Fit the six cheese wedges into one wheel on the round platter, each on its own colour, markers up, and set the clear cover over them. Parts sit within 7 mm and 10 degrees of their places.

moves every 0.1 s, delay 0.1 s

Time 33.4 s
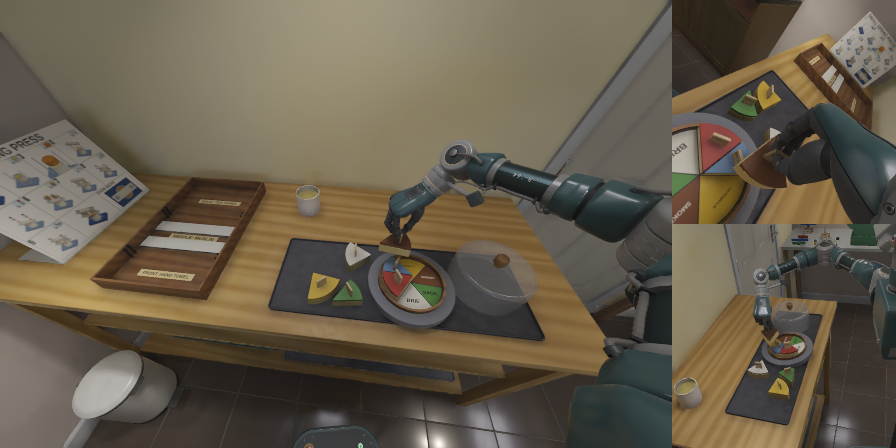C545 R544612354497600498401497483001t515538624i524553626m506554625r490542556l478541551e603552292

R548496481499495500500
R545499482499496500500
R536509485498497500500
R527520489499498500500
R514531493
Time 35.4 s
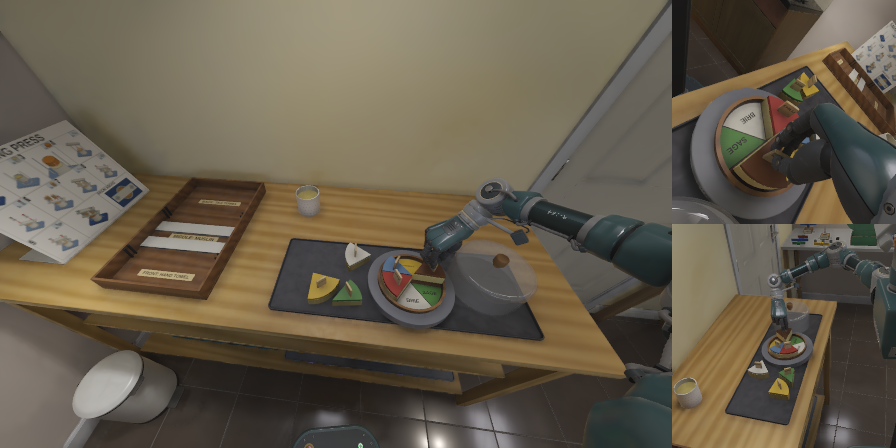C545 R567631344496600498403496475001t515538624i525553626m506554625r490543556l478542551e612558280

R500508499
R500507499
R499505499
R499502498
hold
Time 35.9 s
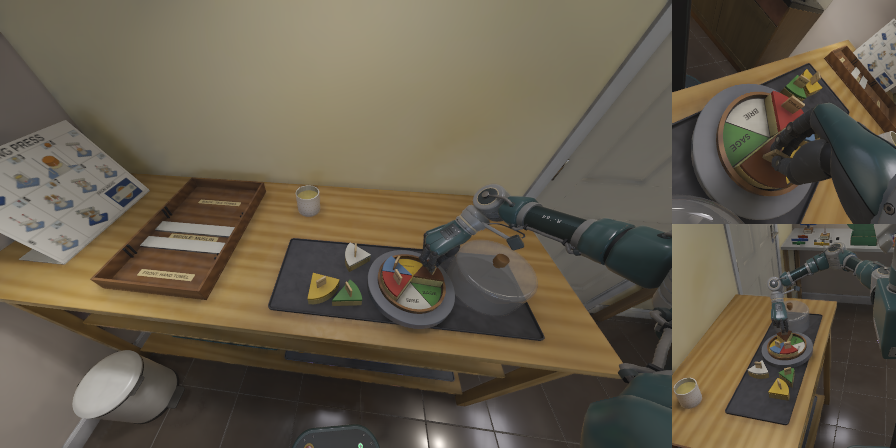C545 R567635344496600498403496476001t515538624i524553626m506554625r490543556l478542551e611560281

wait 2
Rt502508498i498495498m500497499
Rt500499500i500499500m500499500
R499499499i500501500m500501500
Rt500499500i500502500m500502500
R499499499t500499500i500503500m500503500
R499497498t500498500i500503500m500503500
R498491498t500492500i500510500m500508500r500499504l501498502
R497485499t500491500i500511500m500509500l500499503
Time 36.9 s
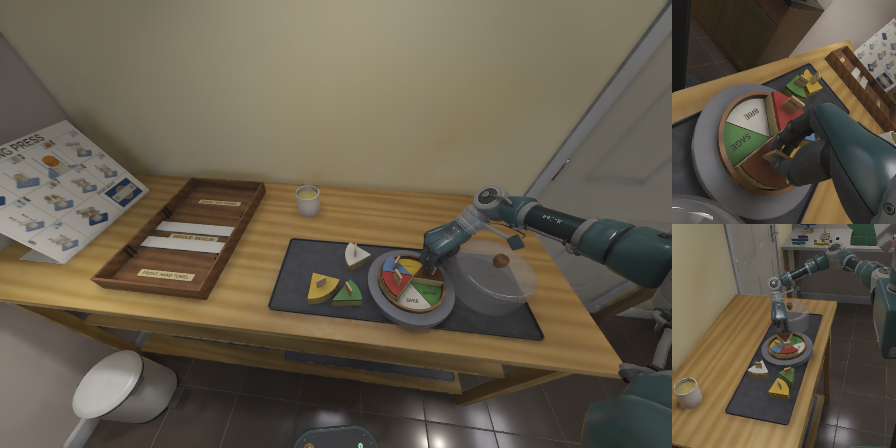C545 R568635344496600498403496475007t515535625i524556626m506558625r490543556l478542551e611560281

R494479498t500494500r500498507l501498505
R488475496501499500500l500500504
R475479493501497500500r500500503l500500502
R464487491501496500500r500500502l500500502
R454495490501496499500r500500502
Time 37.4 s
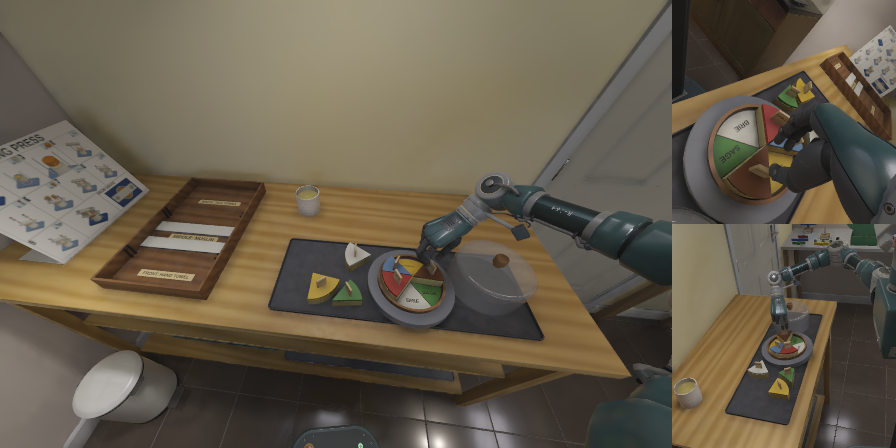C545 R562625342496600499404496474025t515527625i524567626m506566625r490541563l478540556e612557279

R449500488501495499500
R447503487501494499500r500500501l501500501
R447504487501495500500r500500501
R447504487501495500500
R447504487501495500500l500499501
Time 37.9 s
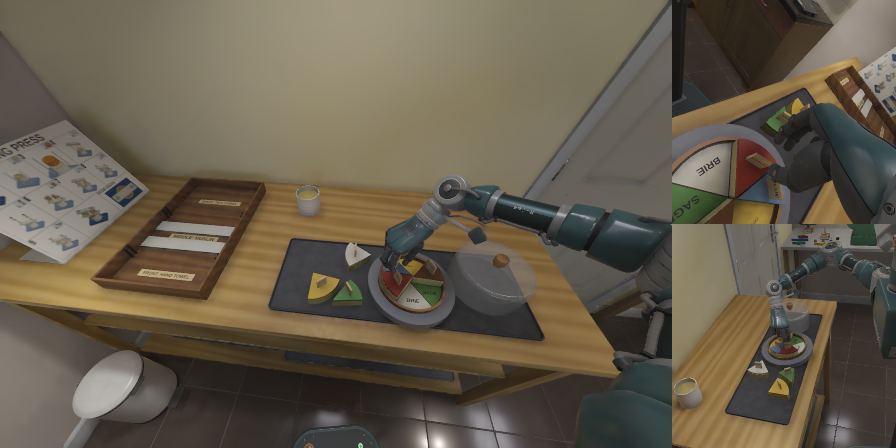C545 R537625337498600500406498465025t515527625i524567626m506567625r490541566l479540558e607557287

R448505488501495499500
R451507488501495499500
R460511489501495500500
R470515492e481498518
R483515495500498500500
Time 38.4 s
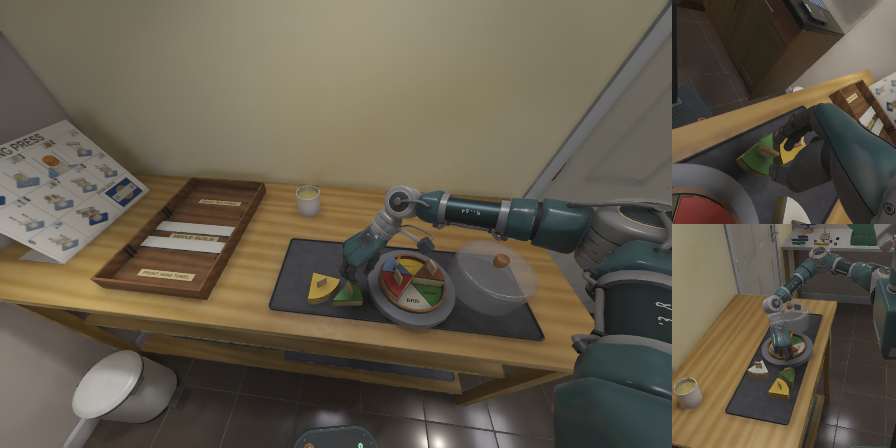C545 R513629331500600501410500456025t515527625i524567626m506567625r490540566l478539559e596558299

R492512497
R497507498
hold
R499500499
hold
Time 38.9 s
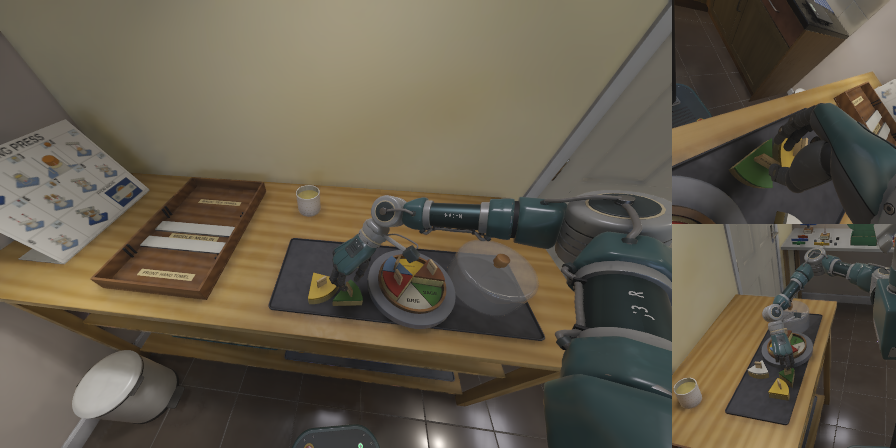C545 R508634330500600501411500455025t515527625i524567626m506567625r490540566l478539559e592558303

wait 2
R499505499t500506500i499492500m500495500
R499512498
R499516498t500506500i500492499m500495500
R499517499500500500500t500505500i500492499m500494500
R499513499t500505500i500493500m500495500
